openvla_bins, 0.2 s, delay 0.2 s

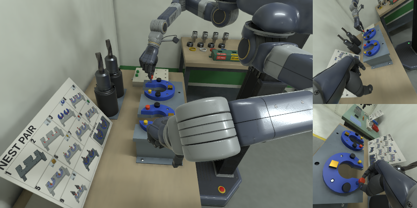R -29 -149 894, -5 78 63, -39 56 -73, 7, tips 16 31 124, 17 60 125, 7 45 62, -10 43 56, -22 42 51. L 35 117 433, -3 77 64, 29 62 -73, 34, tips 15 -13 124, 15 -80 125, 6 -44 74, -10 -40 66, -21 -39 59. Base. Camera 656, 3 -77 -64

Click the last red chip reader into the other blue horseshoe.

128 128 128 128 128 128 0 128 128 128 128 128 128 128 128 128 128 128 128 128 128 128 128 128 128 128 128 128 89 128 128 128 128 128 128 128 128 128 128 128 128 128 128 128 128 128 128
